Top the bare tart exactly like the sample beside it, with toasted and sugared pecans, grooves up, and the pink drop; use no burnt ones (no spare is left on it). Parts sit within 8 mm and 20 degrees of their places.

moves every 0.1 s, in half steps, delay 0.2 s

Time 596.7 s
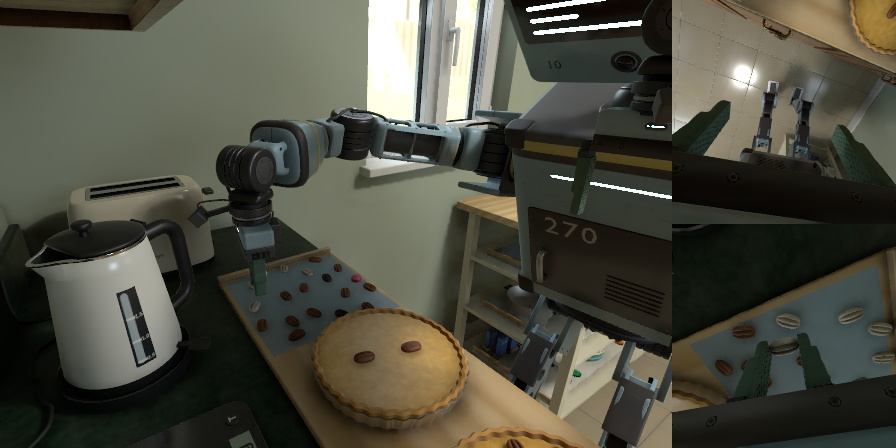C522 R465590393499600500464500593030e506533459 L587546355499600500437500577110e638506299

R573494433498528499500
R573496433500528500500
R571500435500530500500e511486454
R571500435500530500500
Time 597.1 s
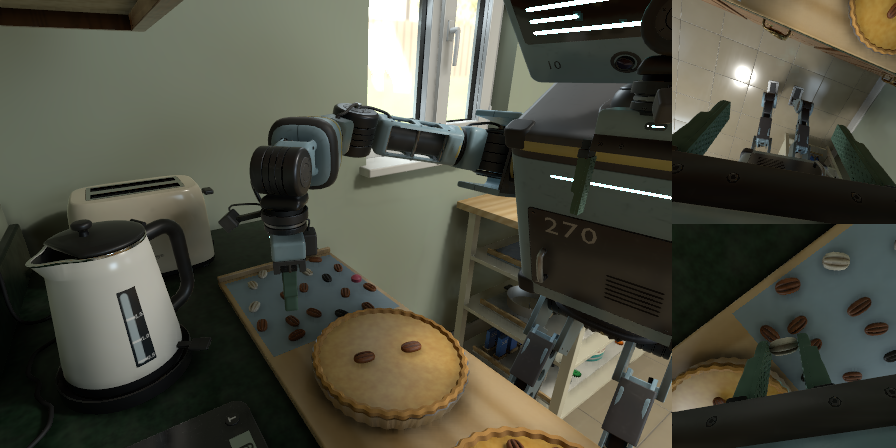C522 R481588378500600500484500599030e507530452 L587546355499600500437500577110e638506299

R571500435500528500500
R573504433500526500500
R571508435500524500500
R566510441500520500500e521496447
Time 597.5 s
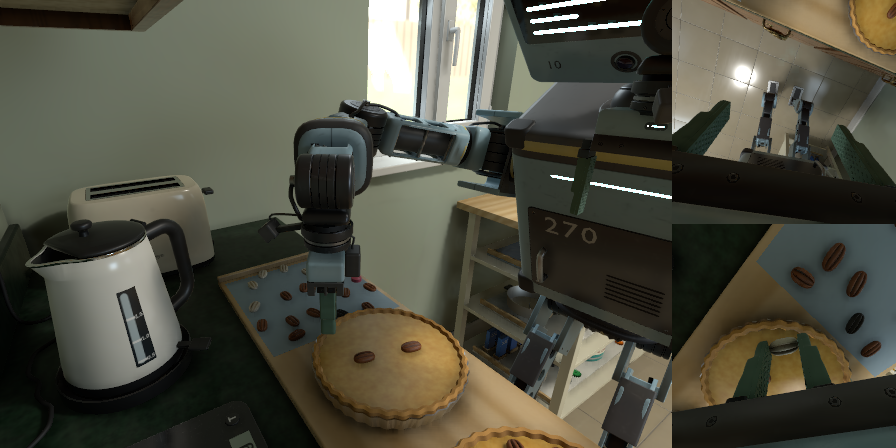C522 R497588364500600500506500600030e510528441 L587546355499600500437500577110e638506299

R557508449497516500500e520494452
R544508461497510500500
R529508472500506500500
R515508486
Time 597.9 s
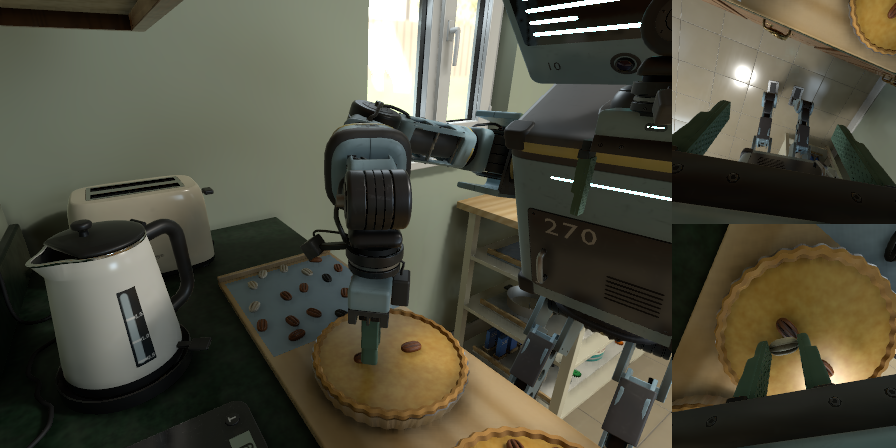C522 R511590351500600500520500598030e514527429 L587546355499600500437500577110e638507299

hold
hold
hold
R503504500
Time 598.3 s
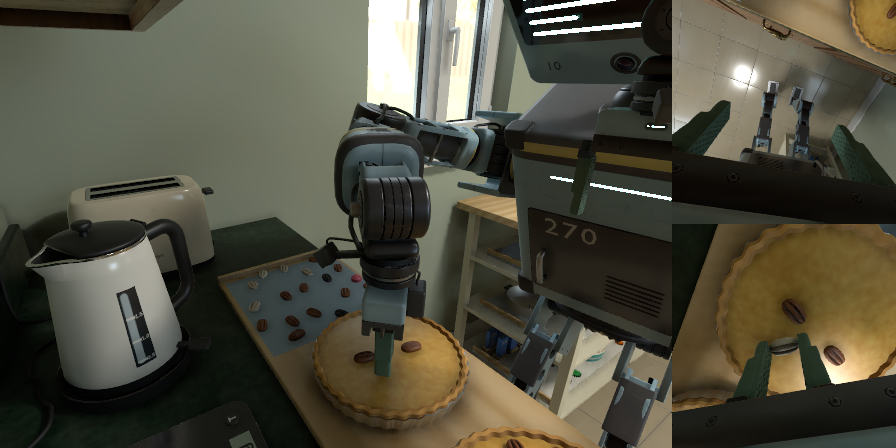C522 R514591348500600500522500598030e516528425 L587546355499600500437500577110e638506299

R504510498
R504516498
R501518498
R500512500
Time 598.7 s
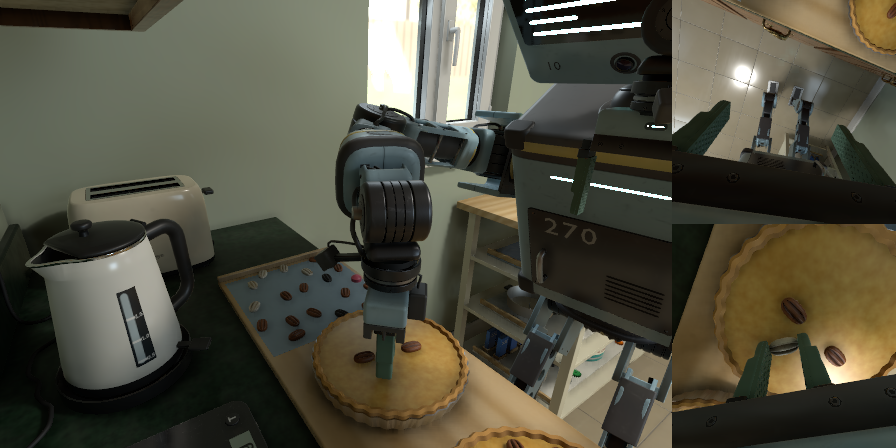C522 R515592348500600500522500598030e516528425 L587546355499600500437500577110e638506299

hold
hold
R500500500500500500510
R500502500500500500507
hold
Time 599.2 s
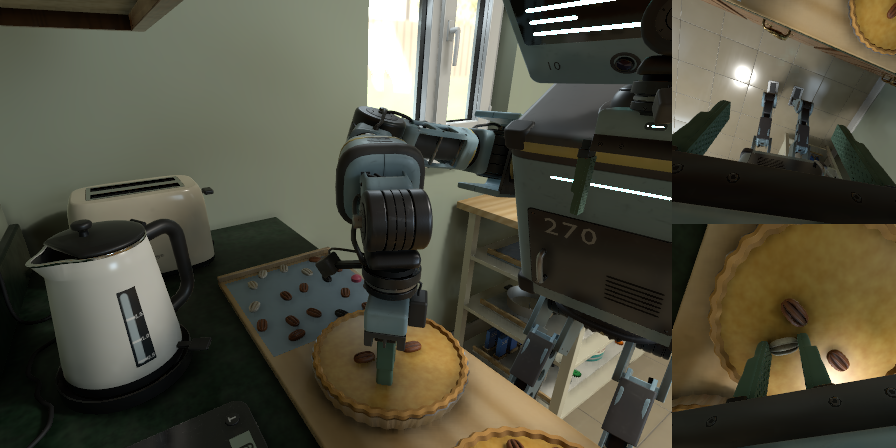C522 R515594348500600500522500598030e516530425 L587546355499600500437500577110e638506299

R500500500
R499496502
R497482503
R492468506500502500500
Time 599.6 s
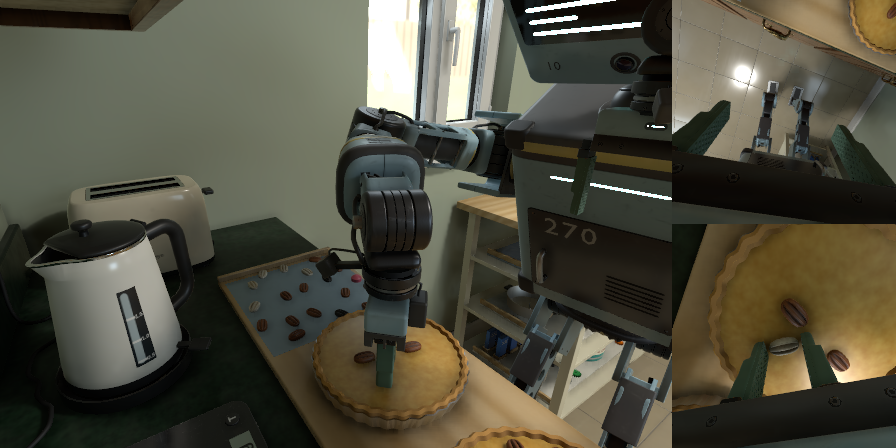C522 R515595348500600500522500598037e516530425 L587546355499600500437500577110e638506299

R475468523500506500500
R458476543500512500500e485480542
R444488560500520500500
R436494566500526500500
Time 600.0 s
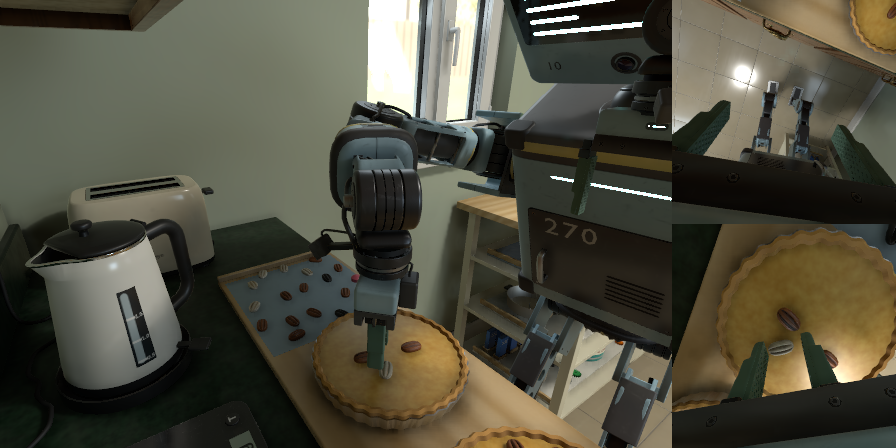C522 R511589352500600500525500597037e515527428 L587546354499600500437500577110e638506299

R432502568500532500500
R433506569500536500500
R434514568500538500500e485504558
R436518566500538500500e488504551
